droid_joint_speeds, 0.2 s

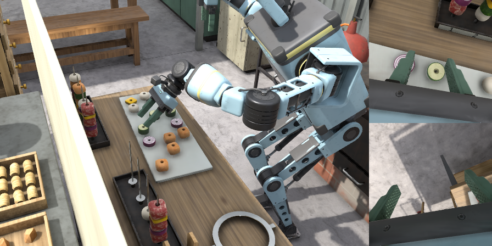R joints 152 53 -76 122 -55 110 -102, 363 -232 236, 0 0 -100, 0 100 0, 110. L joints 130 36 -95 100 -131 78 82, 679 192 84, 69 15 -70, 22 -98 0, 52. Torso joints 280. Base. Camera 770 1260 848, -17 -79 -59, -98 20 2

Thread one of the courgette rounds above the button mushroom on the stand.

[0.00, 0.01, 0.00, 0.01, 0.00, 0.00, 0.00, 0.00, -0.17, -0.23, -0.04, -0.11, -0.18, 0.00, 0.18, 0.52, 0.000, 0.000, 0.000, 0.00]
